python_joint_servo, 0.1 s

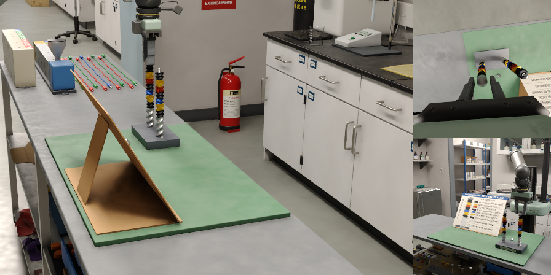R joints -3 48 27 69 -21 68 -149, 651 193 246, 0 0 -100, -3 -100 0, 35. Torso joints 588. Base. Camera 97 -1693 661, 35 88 -32, 93 -36 1
arm.servo_j([-0.045, 0.831, 0.475, 1.201, -0.373, 1.192, -2.592])
arm.gripper.move(0.035)
torso.move(0.588)
base.move(0.000, 0.000, 0.000)

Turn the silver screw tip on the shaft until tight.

arm.servo_j([-0.005, 0.849, 0.554, 1.202, -0.438, 1.204, -2.925])
